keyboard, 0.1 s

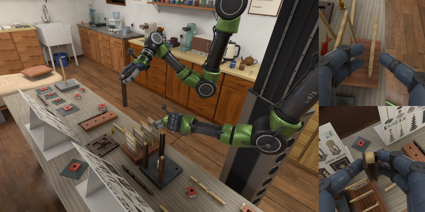R -154 366 795, -71 66 -25, -34 -1 94, 16, tips 0 -18 144, 12 15 147, -12 15 147. L 18 621 797, -53 65 54, 71 -1 71, 20, tips 0 19 145, 12 -19 146, -12 -18 147. Base. Camera 795, 2 54 84, 100 -4 0

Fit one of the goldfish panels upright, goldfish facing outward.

R> x15 thumb 0 -1 2 index 0 -1 -1 middle 0 -1 0 L> a1 f5 w2
